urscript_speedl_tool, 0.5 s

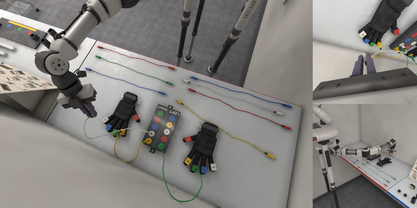R -296 526 125, 12 88 -46, 97 1 26, 11. Base. Camera 1534, -7 95 29, 100 7 0

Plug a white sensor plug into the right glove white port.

speedl(in_tool([0.066, 0.010, 0.099, 0.03, -0.45, 0.06]), a=5)
rq_move(254)
set_base([0.000, 0.000, 0.000])
